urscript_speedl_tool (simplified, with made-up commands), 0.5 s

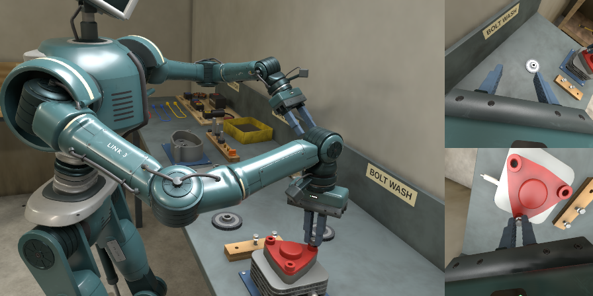R 214 478 714, 4 100 -3, -84 5 53, 12. L 254 357 1079, 54 71 -46, -65 1 -76, 60. Base. Camera 606, 2 37 93, 100 -5 0

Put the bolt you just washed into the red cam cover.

right: speedl(in_tool([0.001, 0.002, 0.003, 0.00, 0.00, -1.93]), a=5)
right: rq_move(199)
left: speedl(in_tool([0.000, 0.000, 0.000, 0.00, 0.00, 0.00]), a=5)
left: rq_move(116)
set_base([0.000, 0.000, 0.000])
